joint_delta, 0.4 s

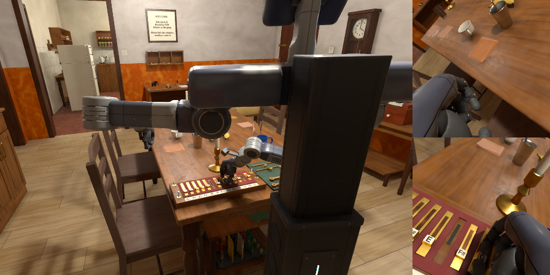R joints 9 25 -76 97 2 -70 63, 371 130 808, -9 26 -96, 96 27 -1, 2, tips 18 33 107, 19 56 108, 7 45 62, -10 43 56, -22 42 51. L joints 83 92 -104 82 105 -40 -16, 500 467 933, 0 0 -100, -99 16 0, 14, tips 18 -26 107, 17 -67 108, 7 -44 74, -10 -40 66, -21 -39 59. Torso joints 576. Base. Camera -535 271 1375, 93 -6 -36, -7 -100 -1

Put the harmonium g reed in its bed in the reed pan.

R483519496494505483482498t500507496i502490494m500499501r500500500l500500500 L500500500500500500500499t500500500i501500500m500500500r500500500l500500500 B500500500
